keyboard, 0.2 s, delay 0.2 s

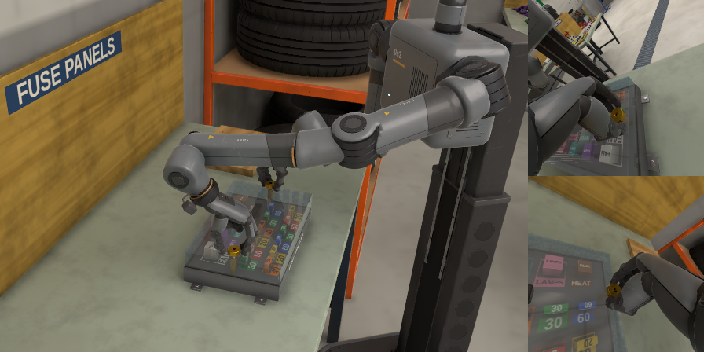R 62 771 1435, -1 100 0, -66 0 75, 21, tips 17 27 124, 25 67 125, 6 63 124, -14 43 56. L -28 766 1118, 1 100 0, -98 1 -20, 31, tips 16 -24 123, 26 -71 125, 6 -72 124, -14 -43 57. Base. Camera 872, 2 46 89, 100 -5 0

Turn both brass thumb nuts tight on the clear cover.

R> r1 z2 thumb 0 -4 0 index 0 3 0 middle 0 2 0 L> d1 k1 q16 z3 thumb 0 1 0 ring 0 1 4
